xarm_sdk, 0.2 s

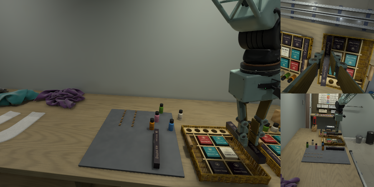R 429 -910 122, 1 -19 -98, -6 98 -19, 19. Base. Camera 7 -571 442, 92 9 -39, 10 -99 2
arm.set_servo_cartesian([428.8, -910.2, 122.2, -169.3, -0.1, -176.7])
arm.set_gripper_position(94)
base.move(0.0, 0.0, 0.0)

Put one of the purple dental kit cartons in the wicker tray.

arm.set_servo_cartesian([428.5, -925.0, 97.3, -167.2, 0.1, -176.6])
arm.set_gripper_position(66)
